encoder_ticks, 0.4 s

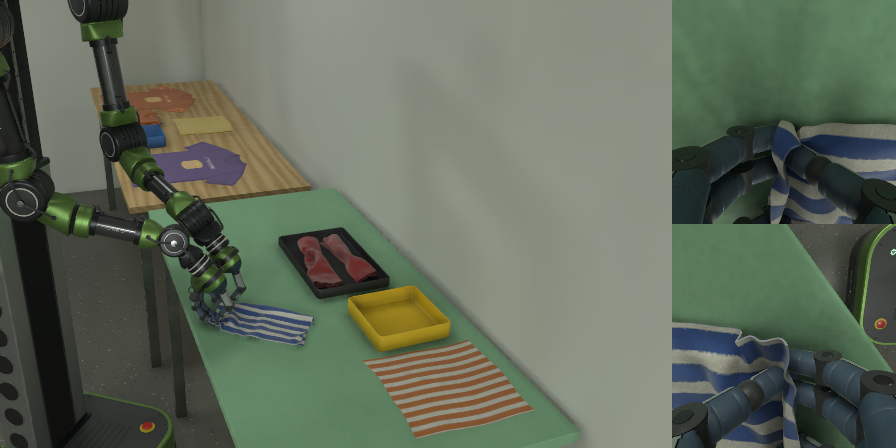R joints -22 1 74 -18 -32 -146, 504 -57 14, 7 10 -99, -100 -4 -7, 0, tips 0 -6 141, 12 9 143, -12 8 143. L joints -28 3 72 -29 -37 -130, 500 23 16, 7 -10 -99, 100 4 7, 0, tips 0 8 141, 12 -9 144, -12 -9 144. Torso joints 841. Base. Camera 1186 -1470 1014, -23 87 -43, 96 27 3
1794,2060,2886,1840,1679,382,0,0,-6,141,12,9,143,-12,8,143,1726,2083,2862,1721,1631,568,0,0,8,141,12,-9,144,-12,-9,144,841,0,0,2048

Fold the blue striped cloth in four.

1799,2073,2865,1844,1687,378,0,0,0,139,12,2,142,-12,1,142,1732,2096,2843,1723,1638,563,0,0,0,138,12,-2,142,-12,-2,143,840,0,0,2048
